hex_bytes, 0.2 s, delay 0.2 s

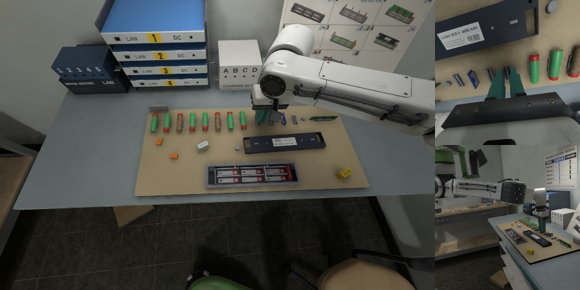R 142 434 300, 0 100 0, -100 0 -3, 15. Base. Head 18 65. Camera 470, 0 91 42, 100 0 0

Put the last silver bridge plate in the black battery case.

7FE8017FB800800800FEA800800800800800
